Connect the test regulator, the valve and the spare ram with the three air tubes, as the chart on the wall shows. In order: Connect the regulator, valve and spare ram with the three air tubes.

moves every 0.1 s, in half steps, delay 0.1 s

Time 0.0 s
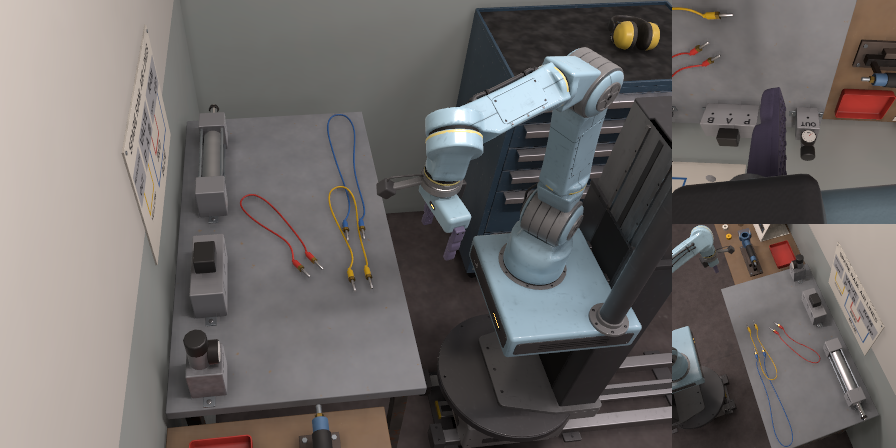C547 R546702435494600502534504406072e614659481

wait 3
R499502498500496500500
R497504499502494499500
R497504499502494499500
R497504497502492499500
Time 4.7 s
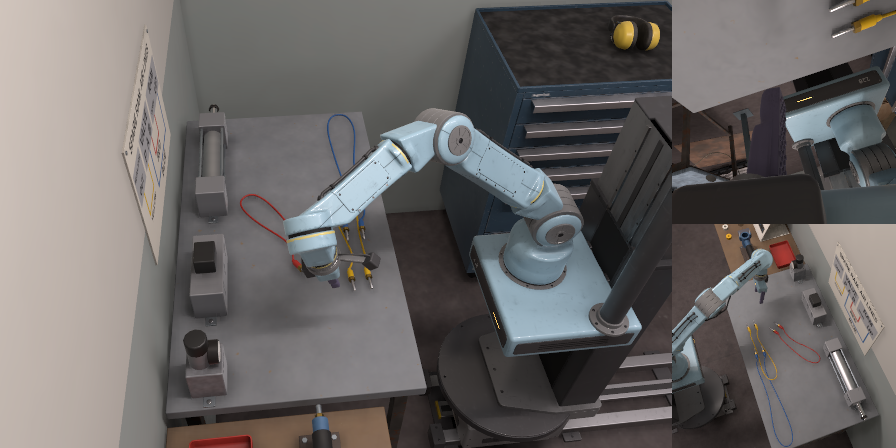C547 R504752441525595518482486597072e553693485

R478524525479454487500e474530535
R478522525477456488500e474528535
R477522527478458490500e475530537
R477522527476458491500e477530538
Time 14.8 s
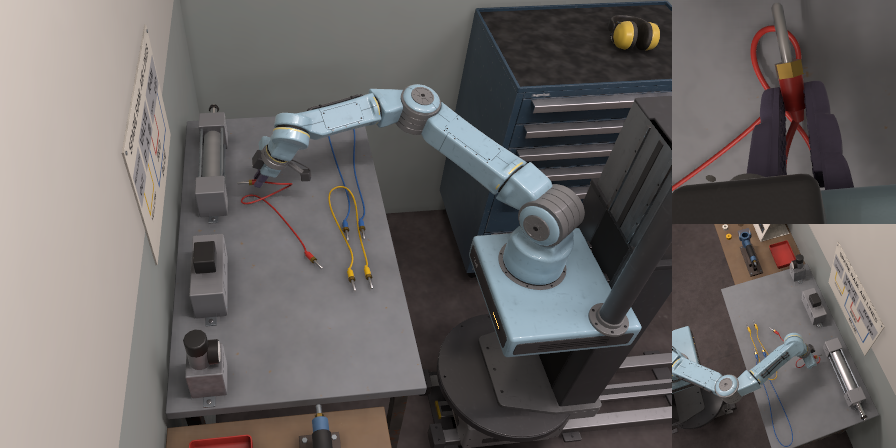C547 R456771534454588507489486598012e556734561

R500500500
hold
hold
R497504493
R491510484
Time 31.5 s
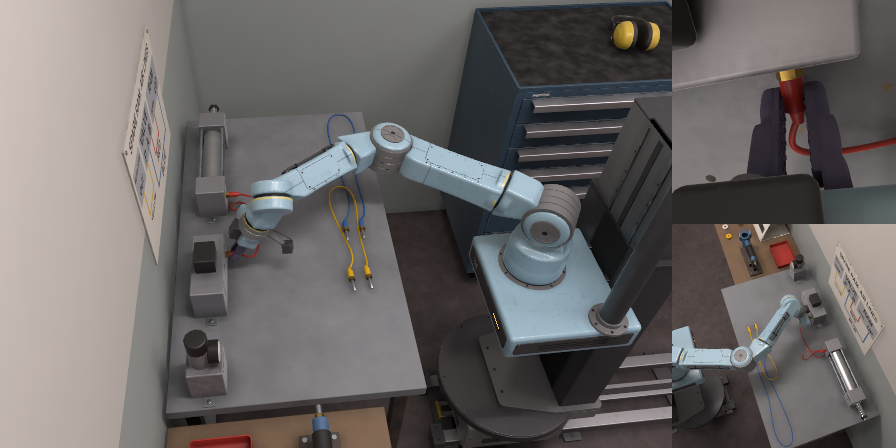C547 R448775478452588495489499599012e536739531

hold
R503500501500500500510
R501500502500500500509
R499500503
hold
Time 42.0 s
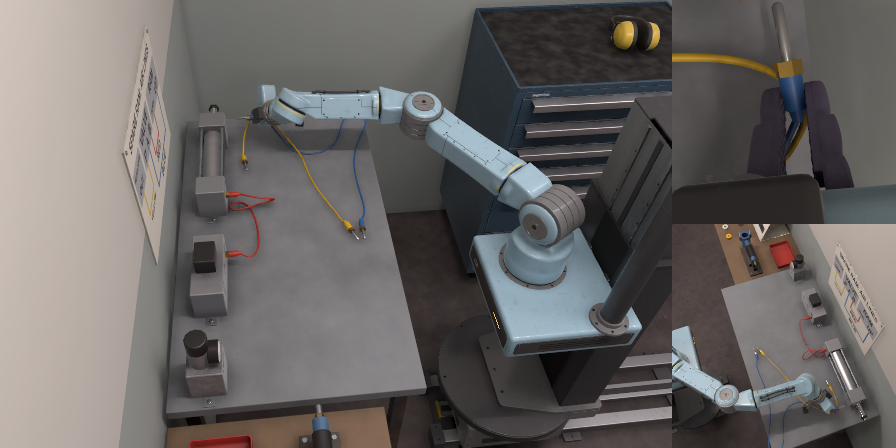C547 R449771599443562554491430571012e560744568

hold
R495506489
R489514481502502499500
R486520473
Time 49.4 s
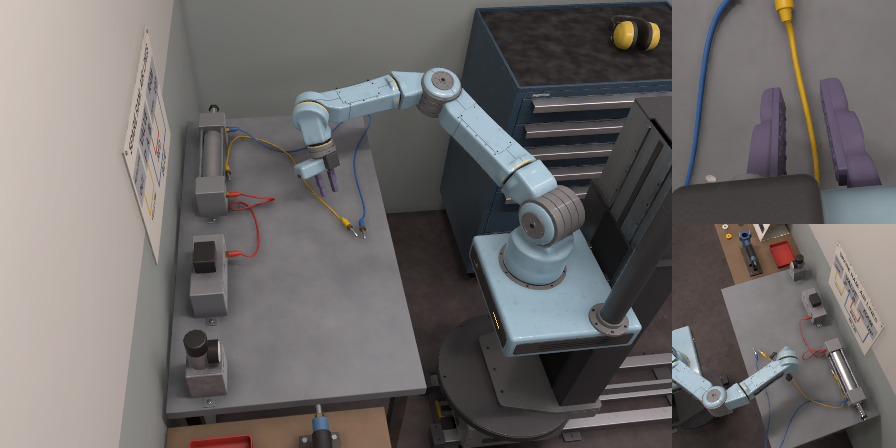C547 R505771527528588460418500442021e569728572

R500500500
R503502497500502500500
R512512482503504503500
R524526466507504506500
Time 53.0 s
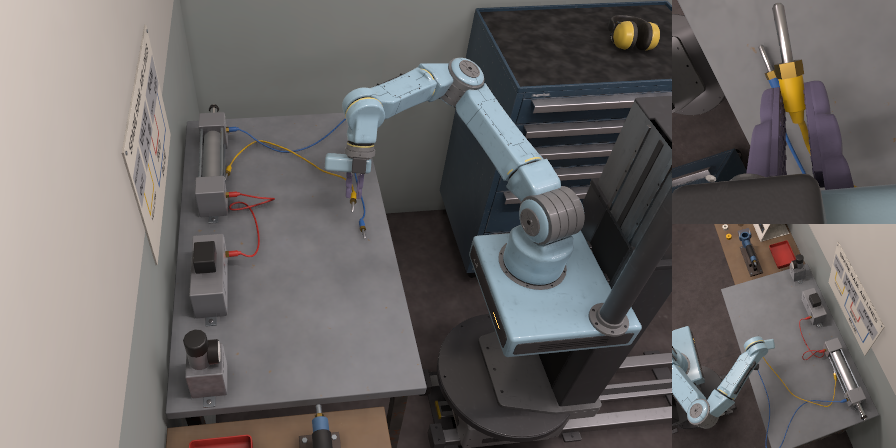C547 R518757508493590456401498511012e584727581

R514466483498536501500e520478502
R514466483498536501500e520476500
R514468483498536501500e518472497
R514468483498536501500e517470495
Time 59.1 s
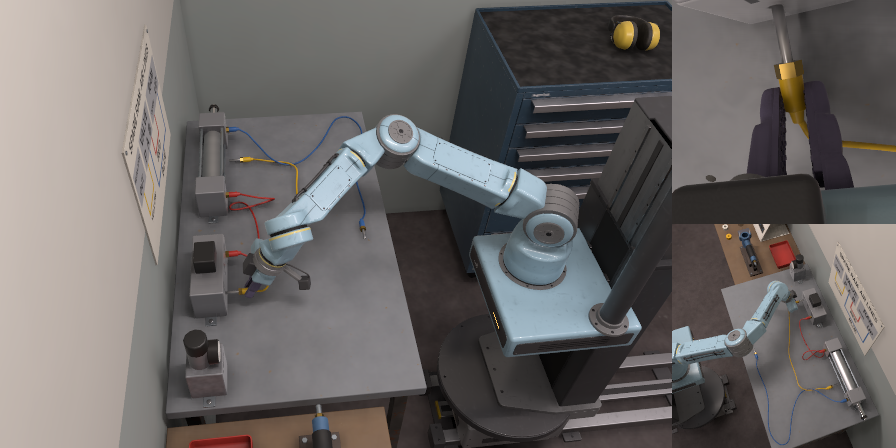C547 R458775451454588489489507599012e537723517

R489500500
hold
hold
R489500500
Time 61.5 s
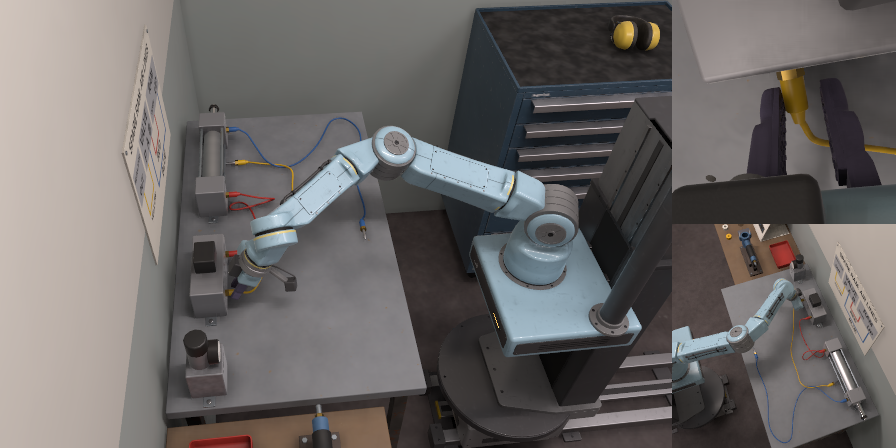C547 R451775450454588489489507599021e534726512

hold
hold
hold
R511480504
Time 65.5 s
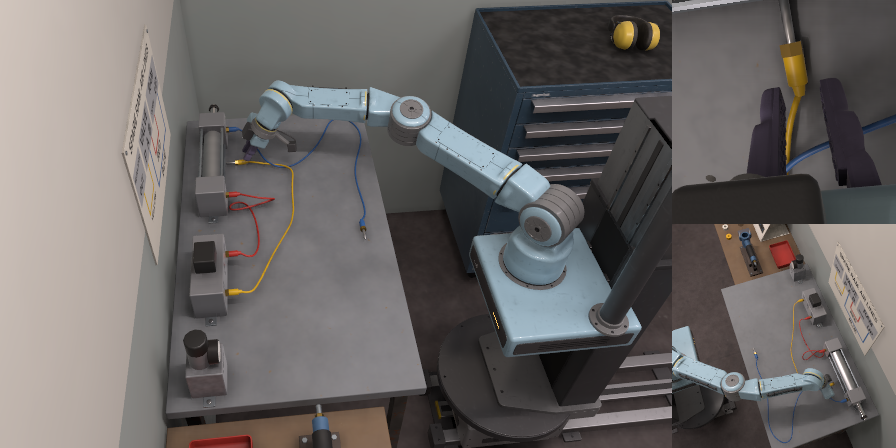C547 R445781567452587494482497598021e550742557

R497518499
R500508500
R500504500
R500502500
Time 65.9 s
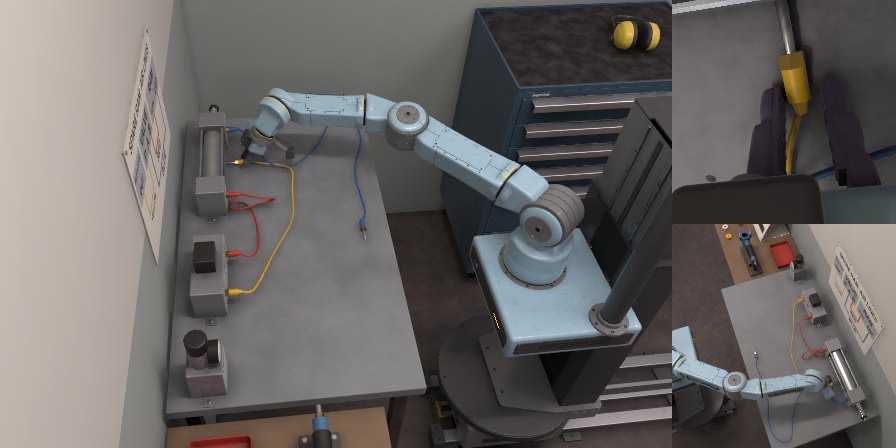C547 R444784567452587494483497598021e550743557

hold
R500500500500500500479
hold
hold
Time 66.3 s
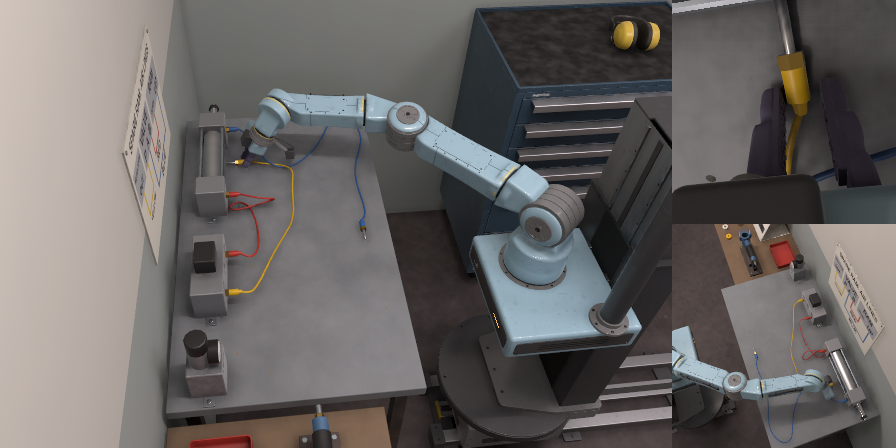C547 R444785567452587494483497598021e550743557

hold
hold
hold
hold
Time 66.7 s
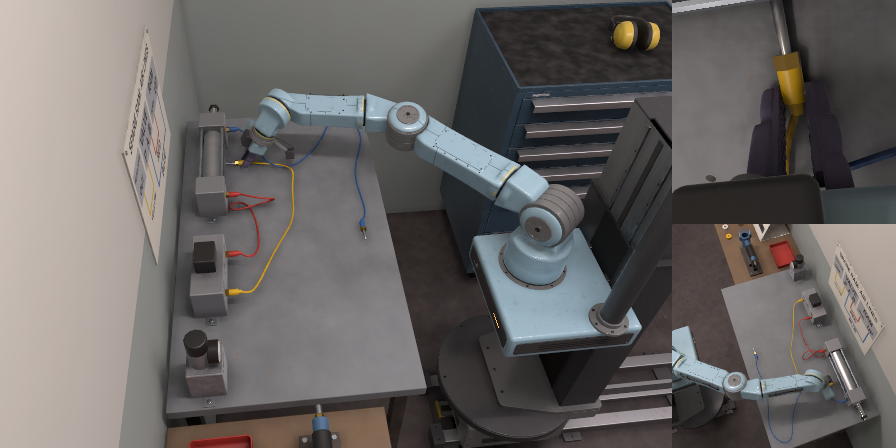C547 R444784567452587494483497598012e550743557

hold
R520490500
R539478499
R554456494
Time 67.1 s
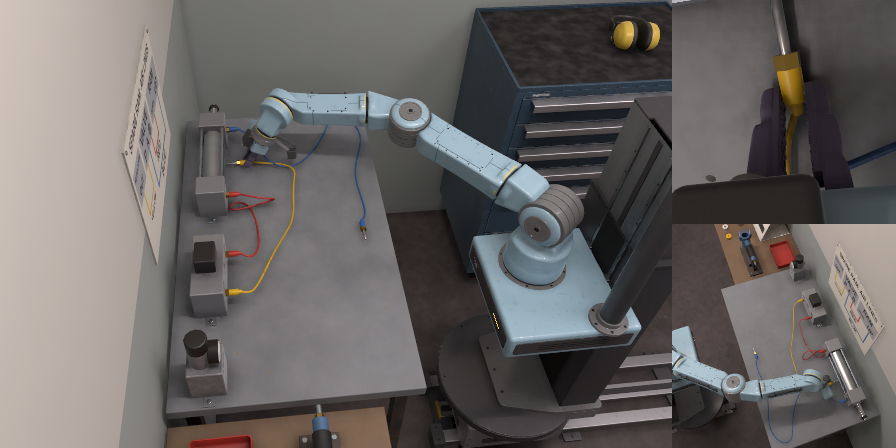C547 R447783566452587494483497599012e552742559

R555440481497500499500e560448544
R555430465e548446531
R549432446495500498500
R536452421495500498500
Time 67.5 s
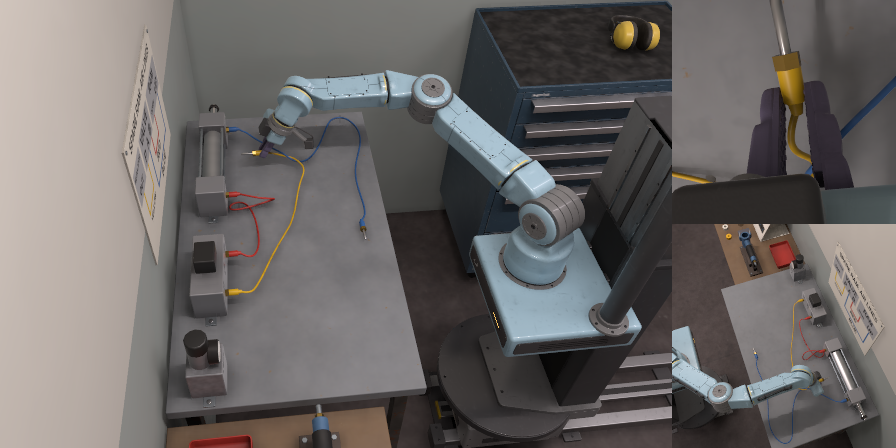C547 R459770561452587494483498599012e564731568

R521480404497500497500
R515496389497500497500e495478485
R514500391495502498500e488486483
R513500394495502498500e487484480
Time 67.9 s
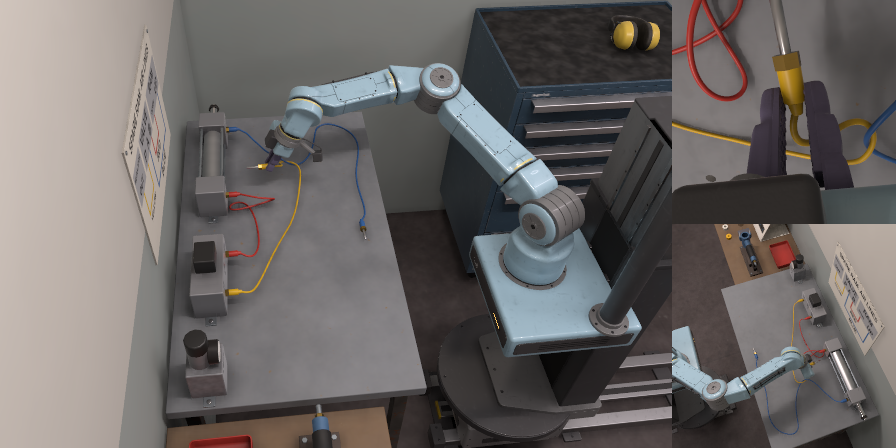C547 R464766537453588491485502599012e566722566

R513500390495500498500e482482473
R513502390e478484468
R513500394497500497500e477486466
R514500391495502498500e473488464
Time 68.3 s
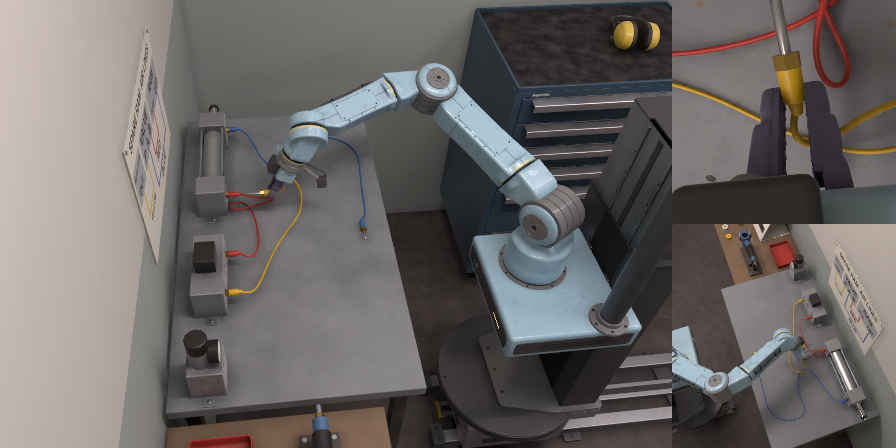C547 R467766513454588489485505599012e562718560

R513502390495502498500e471488458
R514502391e469490454
R514500391497500497500e468490451
R513500390495500498500e466492447
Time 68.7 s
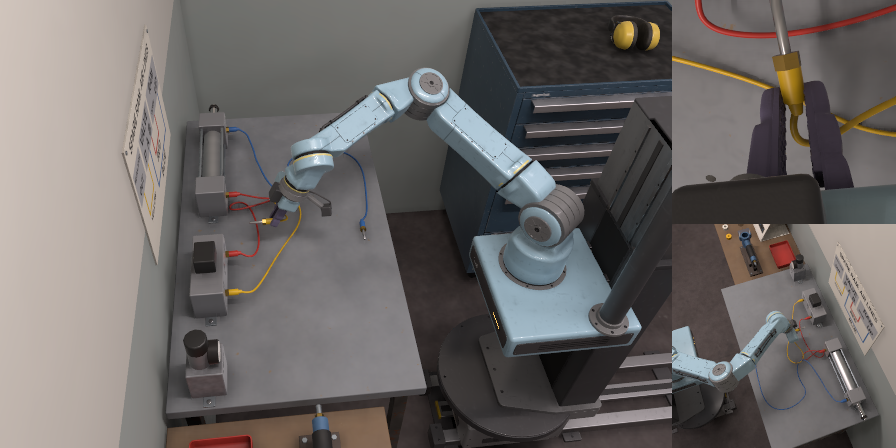C547 R470767492455588487486507599012e557716553

R513500390e466492443
R514502391497502499500e466496441
R513500394495502498500e467498438
R513502394e469498433
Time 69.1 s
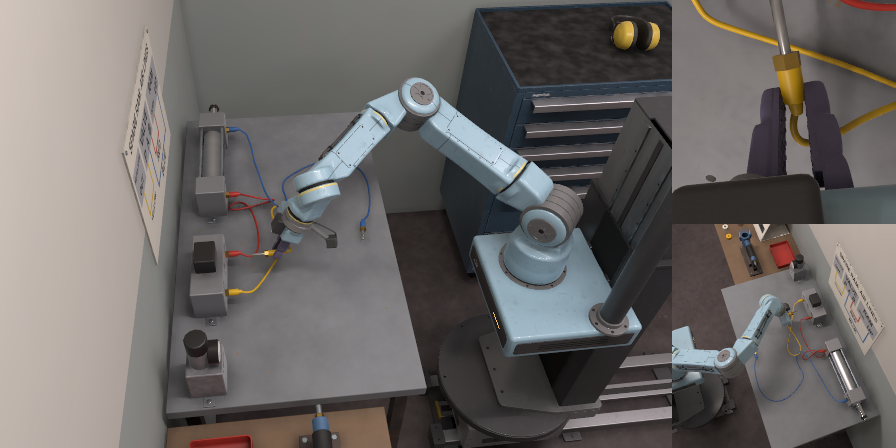C547 R473767468456588485487510599012e549714540

R513502390496500500500e469500428
R513500390496502500500e469502424
R513500394497502497500e473504422
R513502390497500497500e475506417
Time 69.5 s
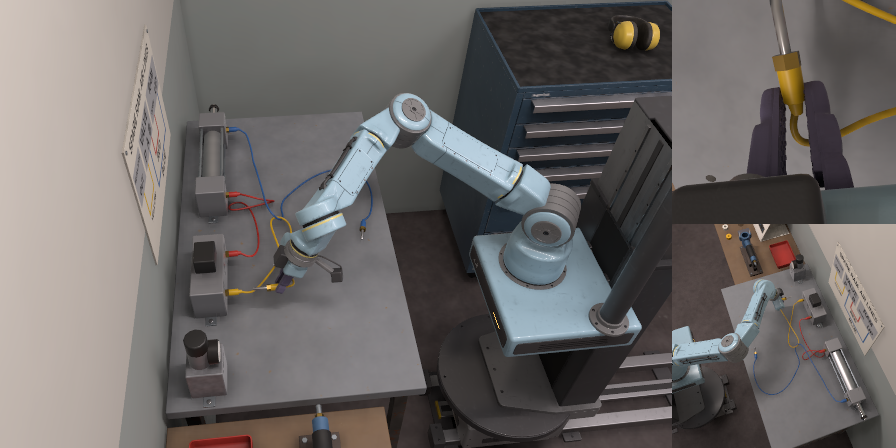C547 R476767442457588482488514598012e541715521

R513502390496500500500e477508416
R509504396496502500500e479514417
R501508406
R480520434497500499500
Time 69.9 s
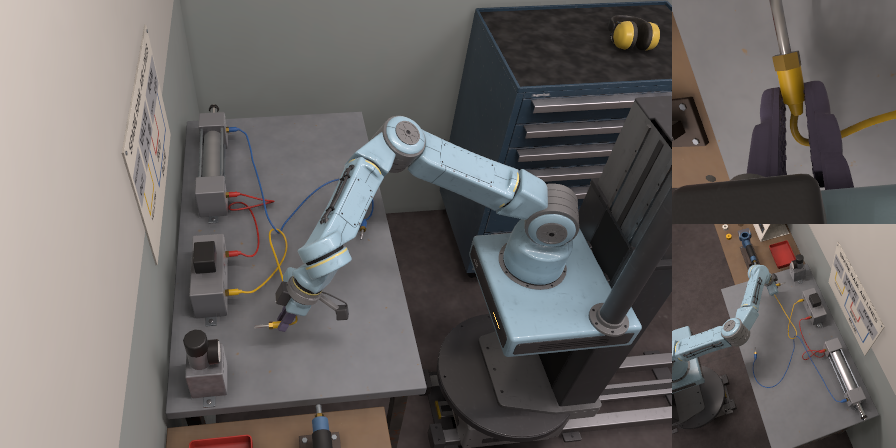C547 R478768420458588480489517598012e537717503

R464526461497500499500
R461526484
R468520492
R482510499
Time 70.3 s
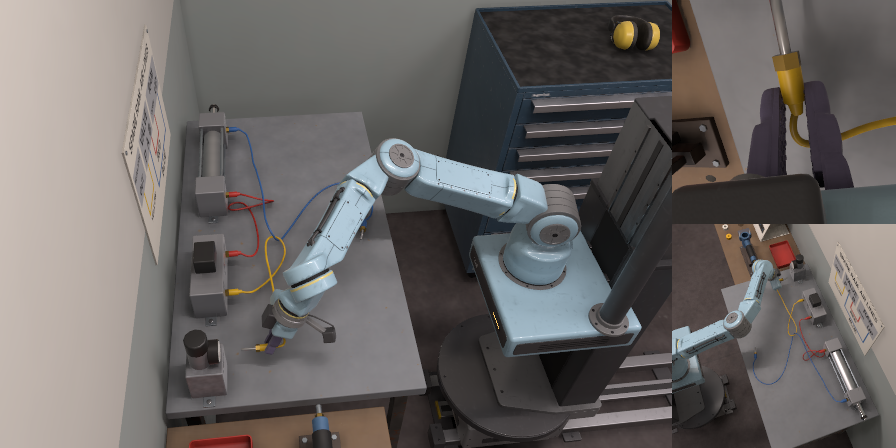C547 R471773414458588479489518598012e535722496

hold
hold
hold
R497502488
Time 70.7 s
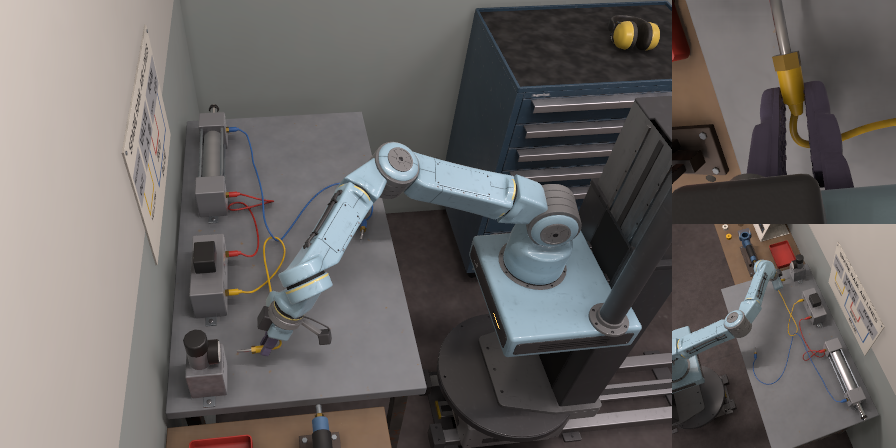C547 R470774414458588479489518598012e534724495

R493504475
R494508466
R492506466
R489504474
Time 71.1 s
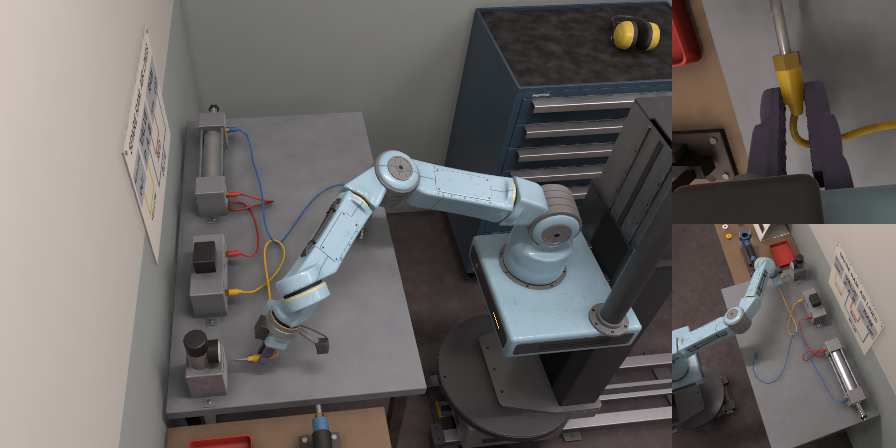C547 R468775408458588479489518598012e534726488

R487502484e497516477
R486502493
R489500496
R488500498
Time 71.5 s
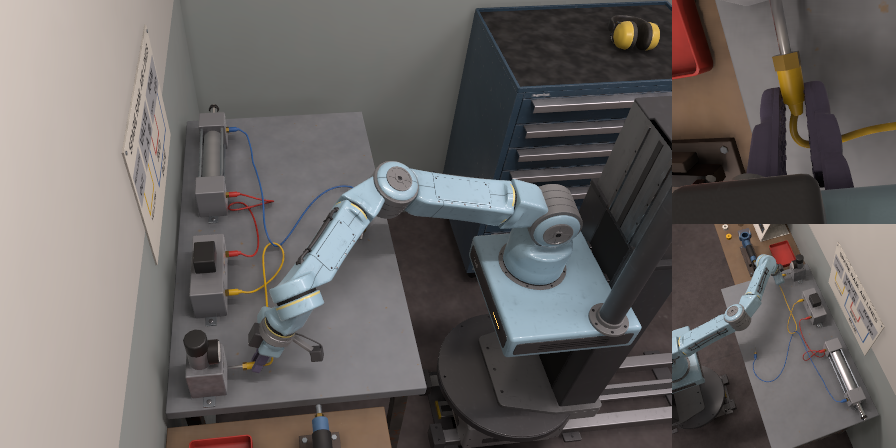C547 R466775405458588479489518598012e533728484

R488500498
R487500499
R487500499
R491500500
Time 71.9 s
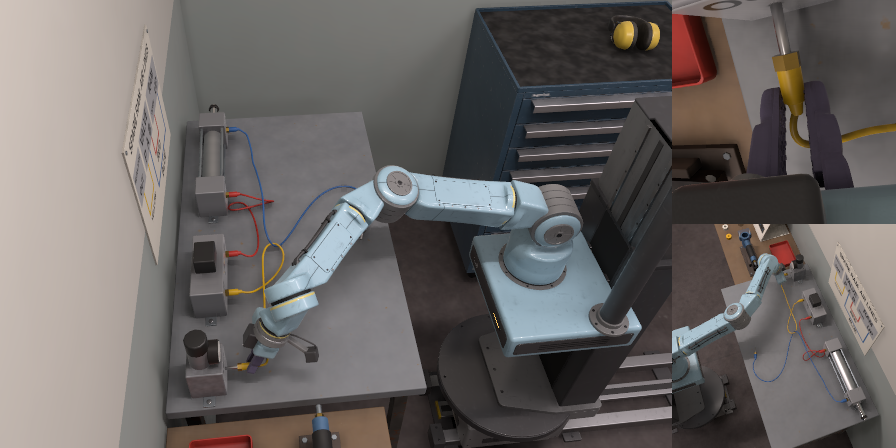C547 R463775405458588479489518598012e533730482

R496500500500502500500
hold
hold
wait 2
R489500500
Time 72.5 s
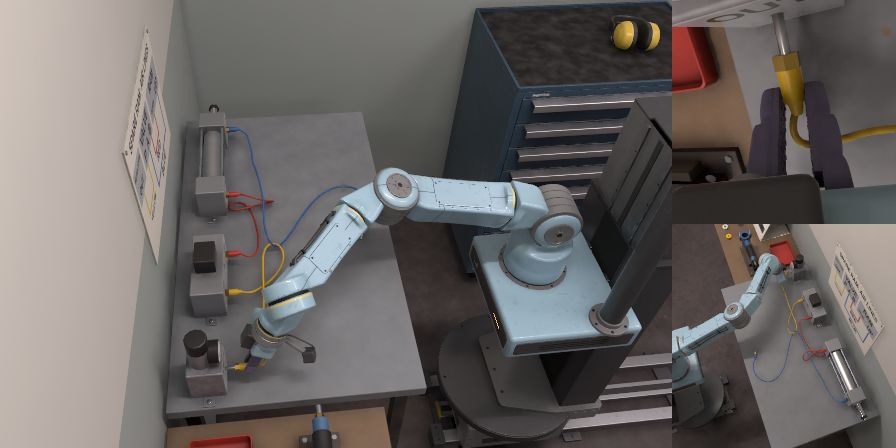C547 R462775405458588479490518598012e533730481

R480500500
R473500499
R471500497
R469502498
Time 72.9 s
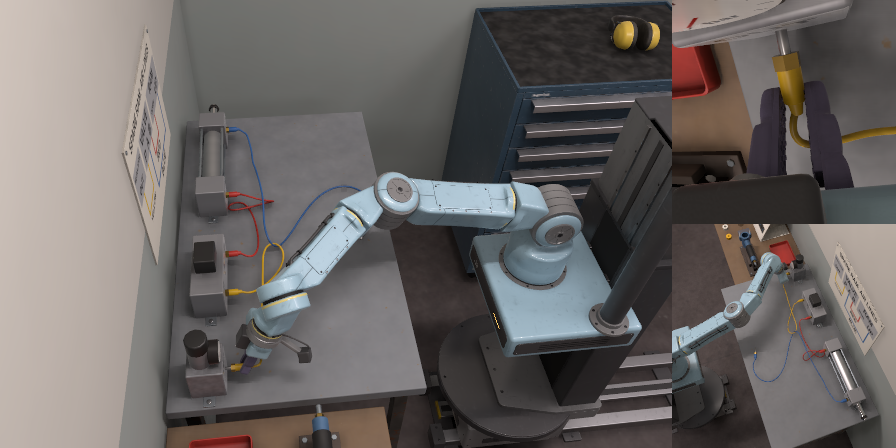C547 R460775405459589479490518598012e533731478

R469502498
R478502501
hold
R483502501
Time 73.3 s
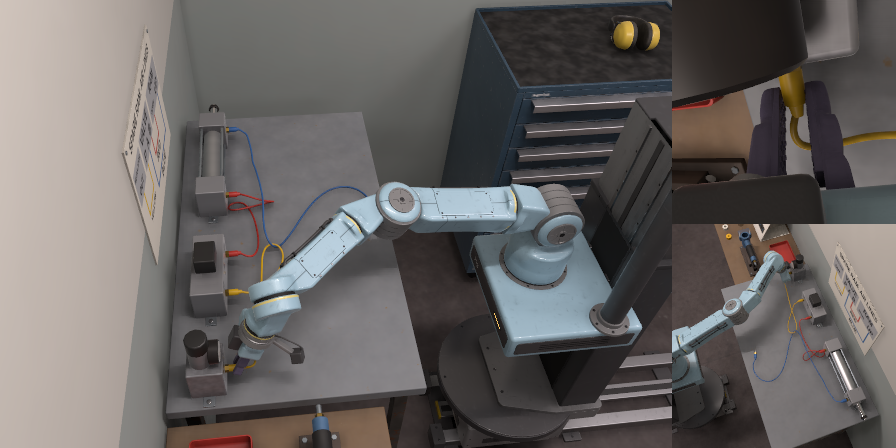C547 R457775404460589479490518598012e534733474

hold
hold
R490502502
R499502503
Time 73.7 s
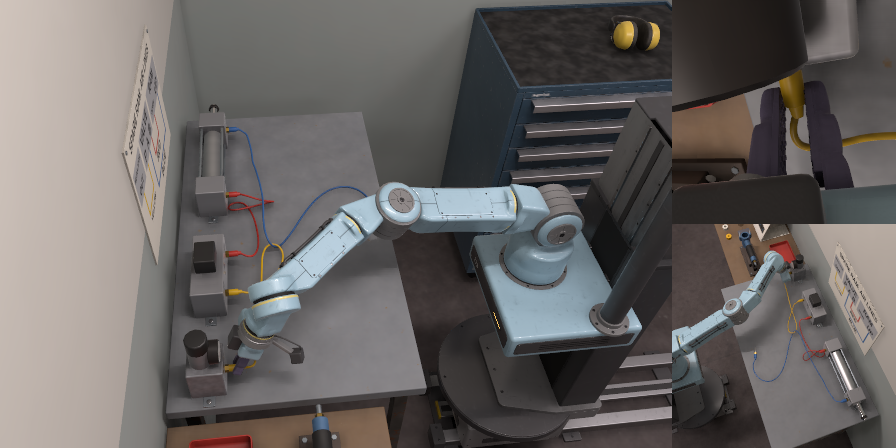C547 R457775404460589479490518598012e534733474

R503502503
hold
hold
R501502502500502500510
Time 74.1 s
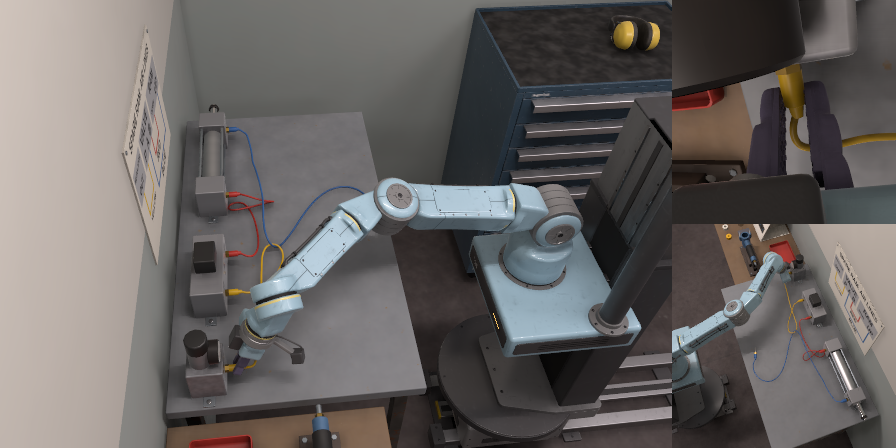C547 R457775404458588479489519598012e533732476

R499502503500502500509
hold
R499502503502500499500
hold
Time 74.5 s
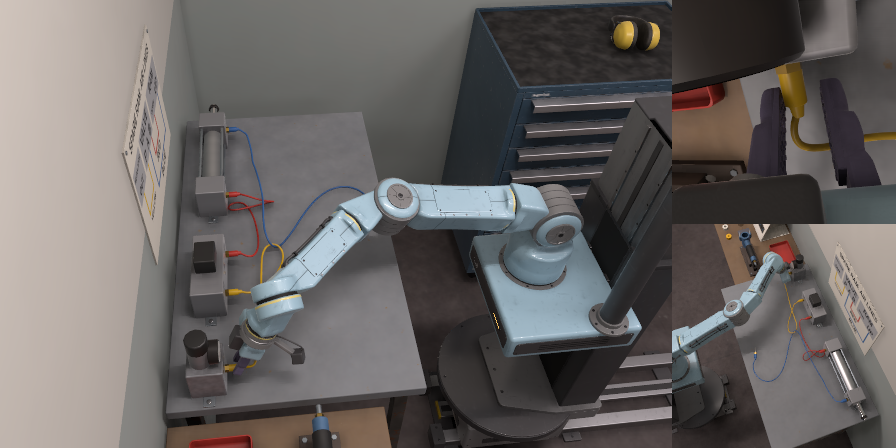C547 R457775404458588479489519598021e533732476

hold
hold
hold
R509482505
R519460509500500500500e504472524
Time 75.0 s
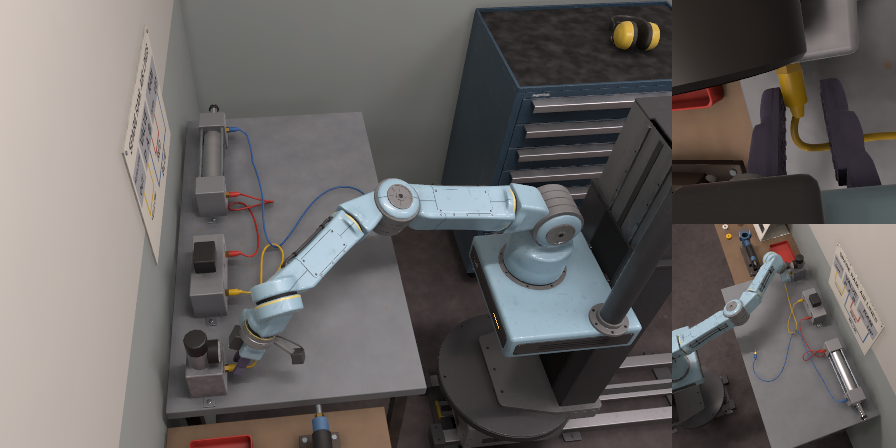C547 R457775404458588479489518598021e533732476

R533450527501490502500e503460558
R544458546501478502500e501458589
R547476569501470502500e504466614
R547494584502468504500e507478626
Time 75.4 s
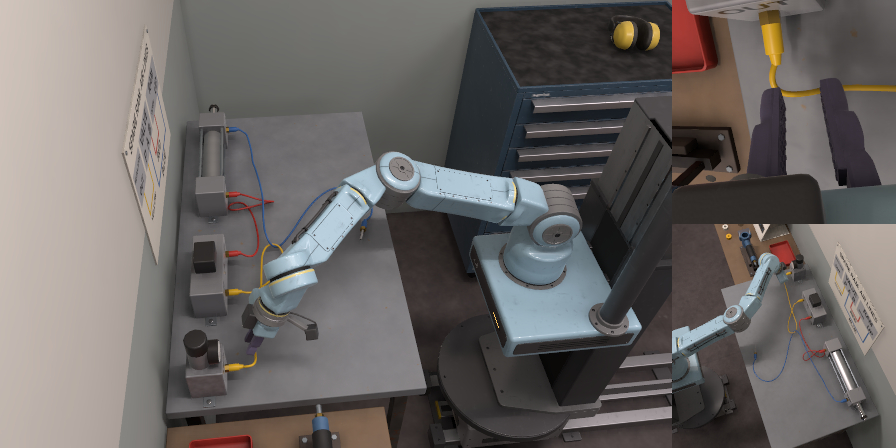C547 R465765412459588475479517596021e534724488

R549504592502466504500e513488630
R549504594502464504500e519494625
R549504592502464504500e525500618
R549504592501466502500e531502611
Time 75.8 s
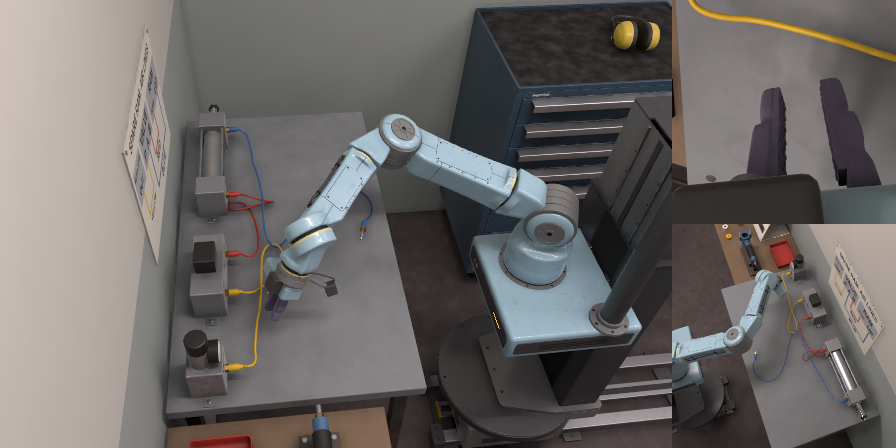C547 R475766432463587467455514588021e537721515

R549504594501464502500e536506609
R548504590502464504500e539510601
R549506592502464504500e543516599
R549504592502466504500e547516593
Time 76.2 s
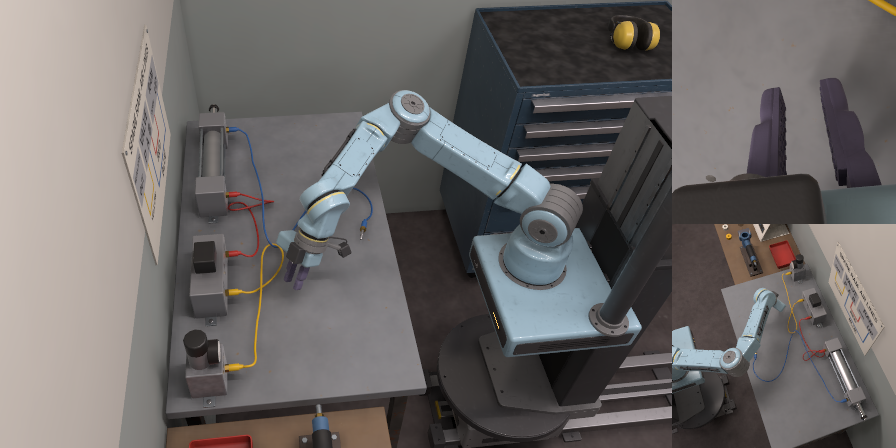C547 R487767454472587459431511571021e547723544

R548504590503466503500e550516585
R549504592503466503500e555516581
R549506594502466504500e558520579
R549506594502466504500e560520574
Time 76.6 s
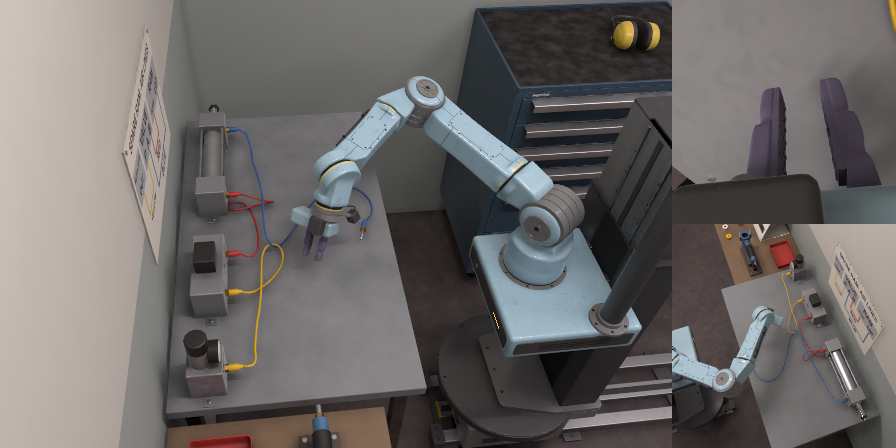C547 R497768474480587455415508552021e559726562

R549504594502466504500e562518567
R548504590502466504500e560518559
R549506592502466504500e563516555
R549504594503464503500e565510550
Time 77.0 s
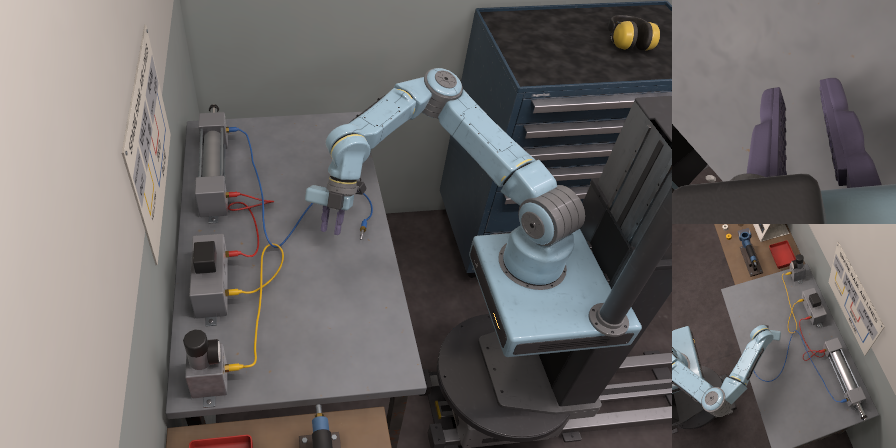C547 R507769492488587452405505531021e570729573

R549504592503466503500e565508544
R547506593502466504500e564504538
R544504586502468504500e559500531
R539504575503472501500e550500524
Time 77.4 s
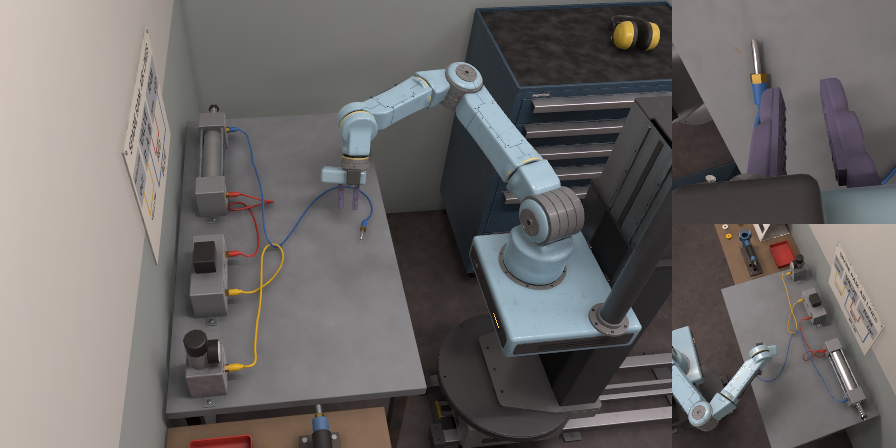C547 R517770513498588452400502507021e584731583

R532504564503476501500
R525504552501482502500
R515502530501488502500
hold
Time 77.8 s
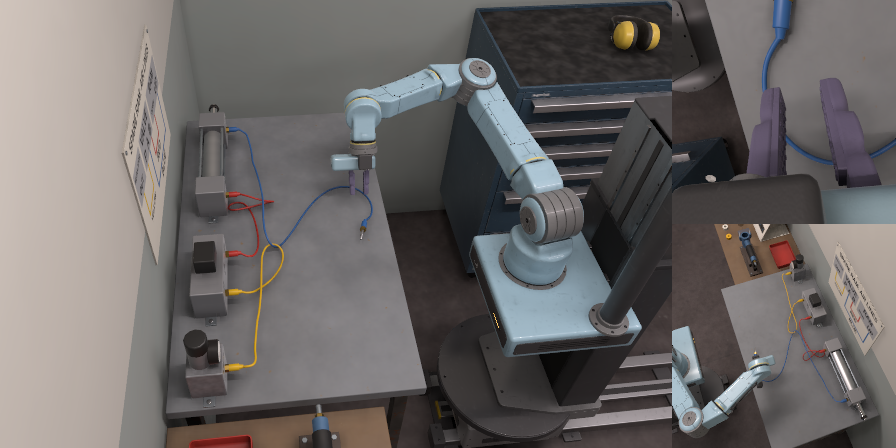C547 R524770526505588453400500490021e594731587

hold
hold
hold
R503508481500514500500
R506516465500528500500
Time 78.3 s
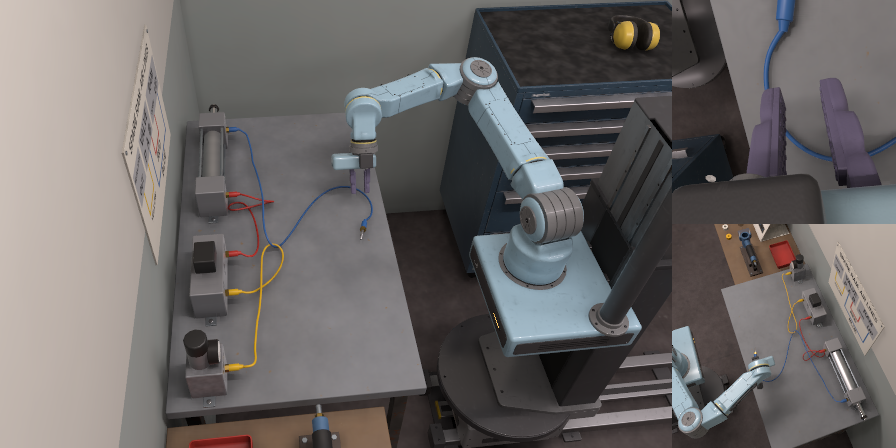C547 R524771525504588453400500491021e595731587

R508520457500532500500e506520508
R508524457500532500500
R507530460500526500500
R505536467500518500500
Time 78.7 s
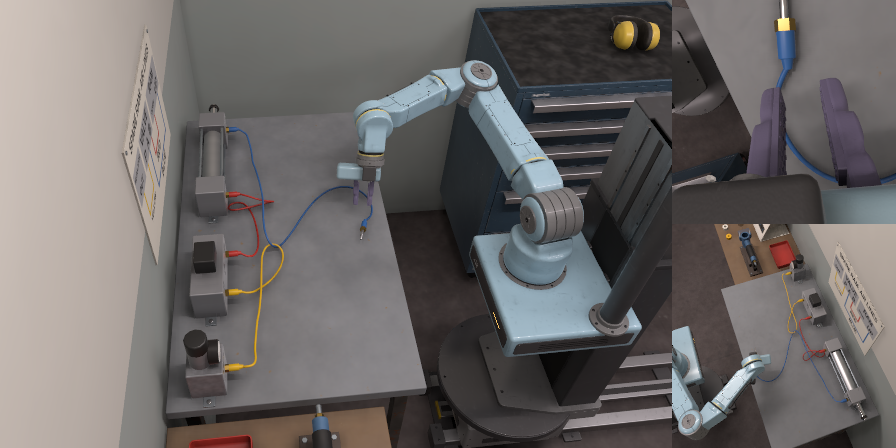C547 R526775517495588453401500511021e596734588

R502538475500510500500
R501534482
R500526491
R500516496
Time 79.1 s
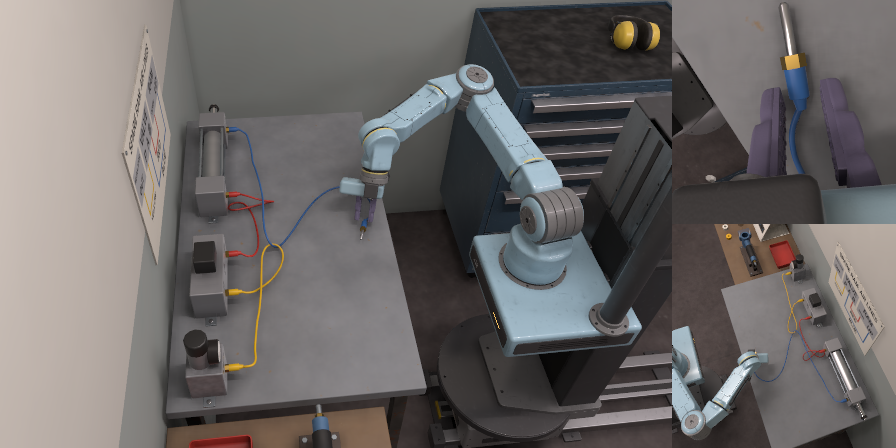C547 R526783512490588454402500520021e594737589

R499508498
R500504500
hold
R500500500500500500479
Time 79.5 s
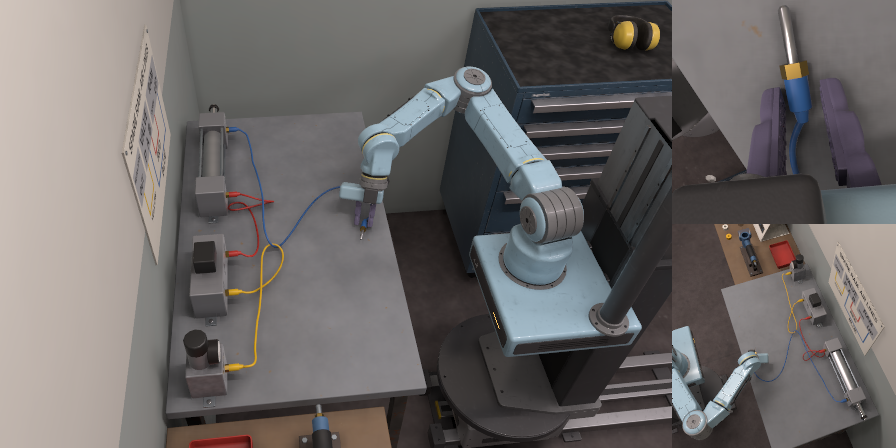C547 R526785511491588454402500520021e593738589

hold
hold
hold
hold
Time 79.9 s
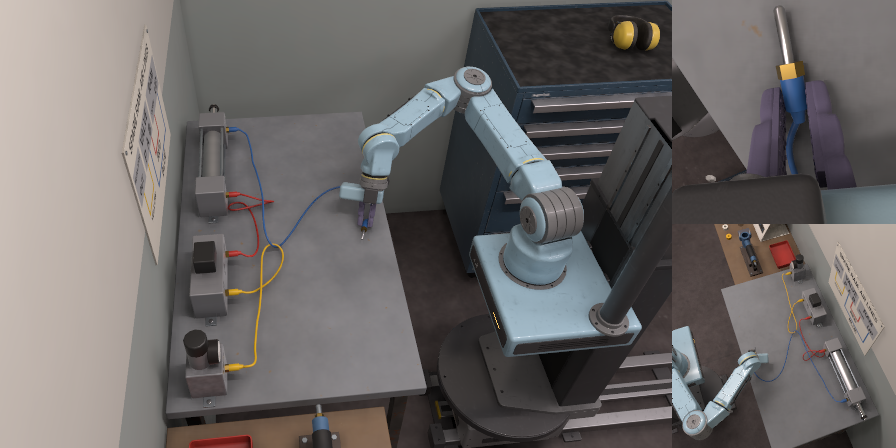C547 R526785511491588454402500520013e593738589

hold
hold
hold
R500476500500502500500e502494499
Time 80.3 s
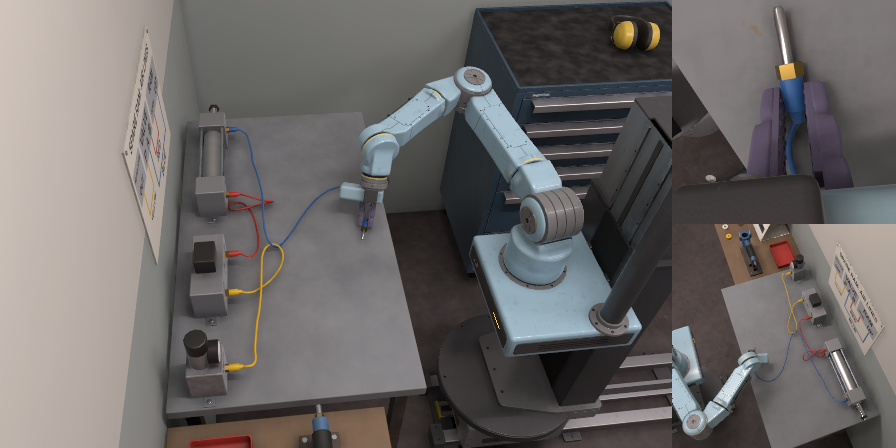C547 R526785511491588454402500520012e593738589

R497450499500506500500
R486436493499518498500
R471436482497530499500
R454452470498536501500e470466476
